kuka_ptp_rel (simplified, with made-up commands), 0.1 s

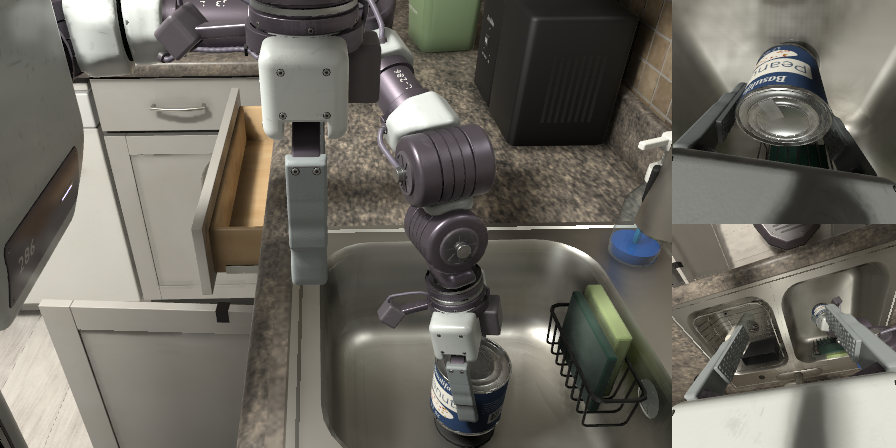R joints 164 17 -136 121 -40 52 -172, 384 -121 436, 0 0 -100, 0 100 0, 104. L joints 92 9 -112 84 -60 -9 145, 578 14 88, 24 -9 -97, 34 94 0, 89. Torso joints 719. Camera 392 -479 681, 2 82 -58, 100 -3 0

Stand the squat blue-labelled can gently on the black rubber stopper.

L: PTP_REL {A1 -0.29, A2 -0.18, A3 -0.08, A4 -0.38, A5 0.18, A6 -0.10, A7 -0.18}
L: GRIP(79.5)
